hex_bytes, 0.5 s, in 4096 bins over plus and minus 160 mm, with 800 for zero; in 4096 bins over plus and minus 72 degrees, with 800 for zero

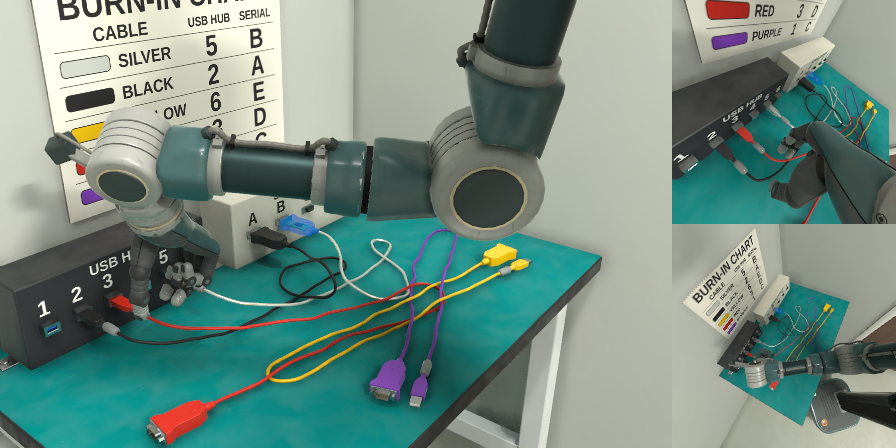R -209 396 692, -25 97 -6, 40 16 90, 40, tips 15 20 124, 23 74 125, 6 74 126, -10 41 65, -21 39 59. Base. Camera 486, 0 40 92, 100 0 0

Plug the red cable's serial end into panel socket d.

5B267A7E880B8CC4E59588008008008008008008008008008017F480A800800800800800800
